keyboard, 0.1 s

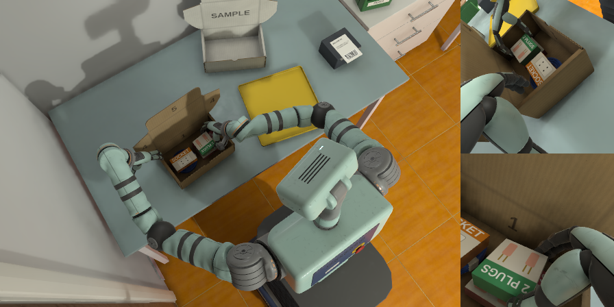R -113 1422 576, -30 93 -23, -61 0 79, 61, tips 14 3 105, 18 76 105, 3 76 105. L -329 1359 440, -10 98 -16, -76 -18 -63, 81, tips 13 27 93, 18 -106 94, 4 -105 95. Base. Camera 2256, -2 94 34, 100 2 0

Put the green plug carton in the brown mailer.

R> d1 f2 x15 thumb 0 -5 0 index 0 3 0 middle 0 2 0
